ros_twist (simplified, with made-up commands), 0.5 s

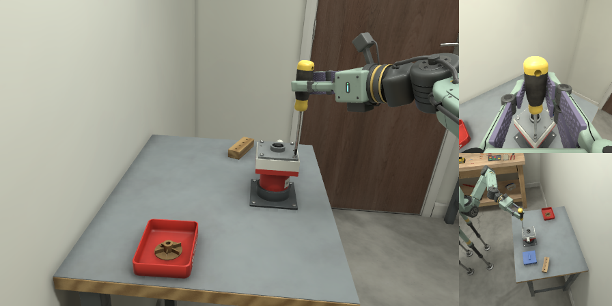R 608 -345 286, 56 -80 -23, -82 -57 -1, 32. Base. Camera 835 363 473, -10 -90 -43, -100 9 4

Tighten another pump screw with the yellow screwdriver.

twist: {linear: {x: 0.001, y: 0.001, z: -0.021}, angular: {x: 0.00, y: 0.00, z: -0.13}}
gripper: {position: 0.000}
cmd_vel: {linear: {x: 0.000, y: 0.000}, angular: {z: 0.000}}
